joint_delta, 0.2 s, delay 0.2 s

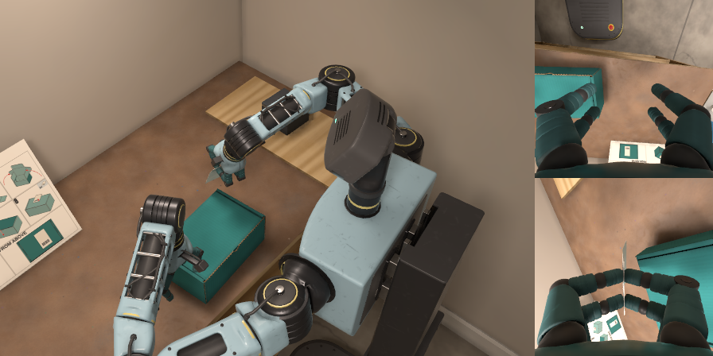R joints 86 35 -86 117 59 -99 -79, 487 -116 215, 45 -18 -87, -80 34 -49, 0, tips 19 -6 108, 19 6 108, -19 6 108, -19 -6 108. L joints 80 69 -65 133 98 -104 -25, 347 228 255, 0 0 -100, 0 100 0, 70, tips 19 43 129, 19 -43 129, -19 -43 129, -19 43 129. Torso joints 703. Base. Camera -171 674 1311, 37 -56 -74, -83 -56 2

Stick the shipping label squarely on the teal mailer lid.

R510381478483486550427501t500503498i500495496m500495497r500505496 L500501501500501500499501t500500500i500500500m500500500r500499500 B500500500
